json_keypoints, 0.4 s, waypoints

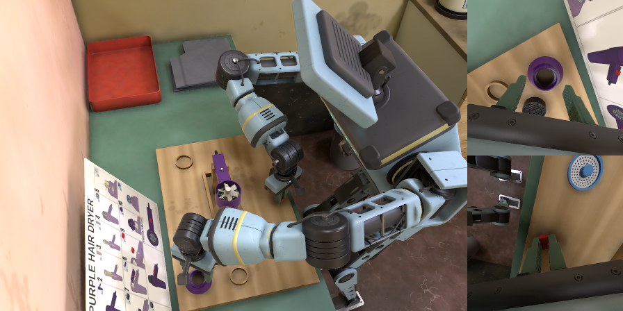R 328 -14 36, 0 -1 -100, 91 41 0, 13. L 645 177 81, 0 0 -100, 71 -70 0, 62. Base. Camera 711 700 1183, -20 -61 -76, -95 30 0
{"right": {"points": [327.3, -12.5, 155.5, 312.6, -20.2, 35.6, 342.4, -6.9, 35.5]}, "left": {"points": [645.8, 177.2, 201.3, 674.7, 148.7, 81.1, 616.0, 206.2, 81.5]}, "base": [0.0, 0.0, 0.000]}

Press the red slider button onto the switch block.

{"right": {"points": [342.1, -16.5, 212.8, 328.4, -23.0, 92.8, 356.2, -11.9, 92.7]}, "left": {"points": [645.6, 177.1, 201.2, 674.5, 148.7, 81.0, 615.8, 206.1, 81.4]}, "base": [-0.2, 0.0, 0.000]}
